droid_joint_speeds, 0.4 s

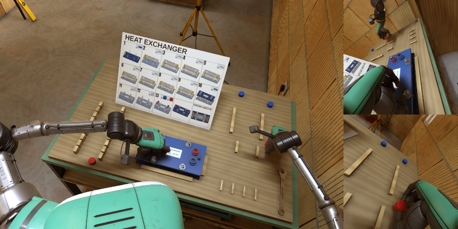R joints 101 69 -94 99 64 -61 48, 590 -353 51, -1 0 -100, 98 -20 -1, 10, tips 17 28 106, 18 63 108, 7 44 72, -10 40 64, -21 39 58. L joints 108 57 -94 128 92 -53 7, 406 51 90, 0 0 -100, -43 90 0, 10, tips 18 -29 106, 17 -66 108, 6 -44 74, -10 -40 66, -21 -39 59. Torso joints 220. Base. Camera 14 -89 907, 58 13 -81, 26 -96 4

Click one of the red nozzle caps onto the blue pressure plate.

[0.22, 0.06, 0.13, 0.25, 0.69, 0.02, -1.04, 1.00, 0.002, 0.005, -0.001, 0.000, -0.005, -0.002, 0.000, 0.000, -0.011, 0.000, -0.001, -0.011, -0.001, 0.000, -0.004, -0.02, 0.00, -0.02, 0.00, -0.02, 0.02, 0.00, 0.90, 0.000, 0.000, 0.000, 0.000, 0.000, 0.000, 0.000, 0.000, 0.000, 0.000, 0.000, 0.000, 0.000, 0.000, 0.000, 0.009, 0.000, 0.000, 0.000]
